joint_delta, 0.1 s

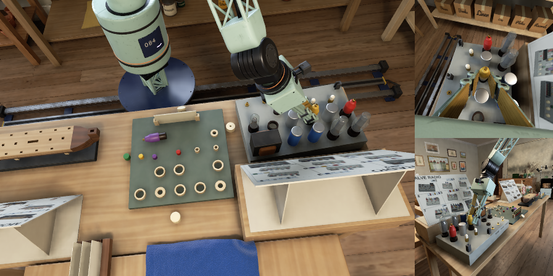R joints 6 43 100 62 35 -114, 934 70 117, 33 47 -82, 83 -56 1, 29. Torso joints 11. Base. Camera 1109 -458 880, -39 27 -88, 68 73 -8

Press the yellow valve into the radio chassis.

R500502501505497494471 B500500500
